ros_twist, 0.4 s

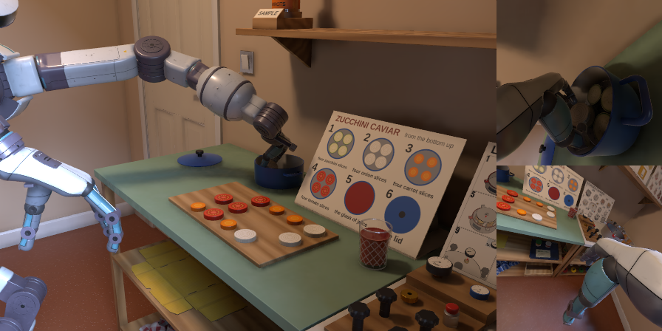R 491 -490 186, 0 0 -100, 100 0 0, 119, tips 21 -14 152, 30 130 154, 6 130 155. L 929 274 50, -29 35 -89, -59 -80 -12, 31, tips 24 -23 138, 24 -93 139, 9 -55 84. Base. Camera 731 -1199 543, 8 95 -32, 100 -9 0

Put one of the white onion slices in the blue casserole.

right_twist: {linear: {x: 0.000, y: 0.000, z: 0.000}, angular: {x: 0.00, y: 0.00, z: 0.00}}
right_gripper: {position: 0.119}
right_thumb: {thumb_x: 0.000, thumb_y: 0.000, thumb_z: 0.000}
right_index: {index_x: 0.000, index_y: 0.000, index_z: 0.000}
right_middle: {middle_x: 0.000, middle_y: 0.000, middle_z: 0.000}
left_twist: {linear: {x: -0.005, y: 0.005, z: -0.020}, angular: {x: 0.00, y: 0.00, z: 0.00}}
left_gripper: {position: 0.029}
left_thumb: {thumb_x: 0.000, thumb_y: 0.000, thumb_z: 0.000}
left_index: {index_x: 0.000, index_y: 0.000, index_z: 0.000}
left_middle: {middle_x: 0.000, middle_y: 0.000, middle_z: 0.000}
cmd_vel: {linear: {x: 0.000, y: 0.000}, angular: {z: 0.000}}
